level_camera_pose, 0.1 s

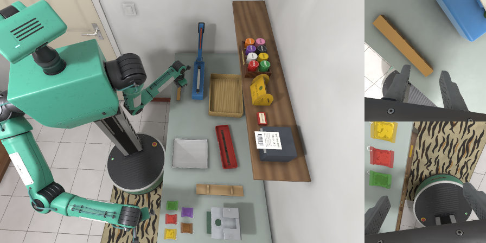R -235 1034 27, 0 100 0, -94 0 -35, 110. L -53 1123 876, 1 100 -2, 58 -2 -81, 44. Base. Camera 1229, -3 88 47, 100 4 0
R441759257500600500406500465110 L487781469501600498558498419044 B500500500

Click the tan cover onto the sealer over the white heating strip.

R441758257500600500406500465110 L483785469501600499588499452044
